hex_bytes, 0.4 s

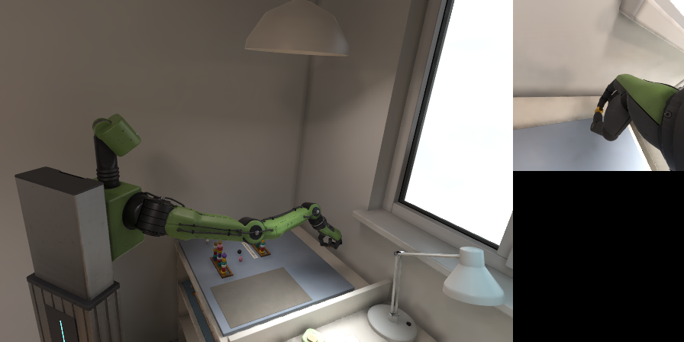R 373 752 1171, 4 99 13, 99 -2 -12, 2, tips 18 33 106, 19 58 108, 6 43 66, -10 41 59. Base. Camera 1624, 2 33 94, 100 -7 0

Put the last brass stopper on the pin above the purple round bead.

839807682800800800FFF800800800800800800800800800800800800800800800
